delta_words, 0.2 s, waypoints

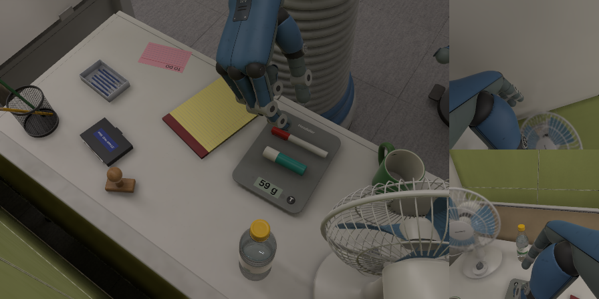R 103 595 437, 45 85 -28, -58 3 -82, 22, tips 26 42 198, 28 109 200, 11 70 119, -18 64 106. L 418 538 419, -66 -4 -75, -73 -23 65, 154, tips 27 17 196, 37 -167 199, 7 -168 200, -22 -169 194. Camera 826, -2 86 50, 100 3 0

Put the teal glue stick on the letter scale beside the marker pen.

R up 13 near 1 tipaway 0 close 1t500501499i500500500m500500500r500500499 L right 0 tipaway 0t500500500r500500500
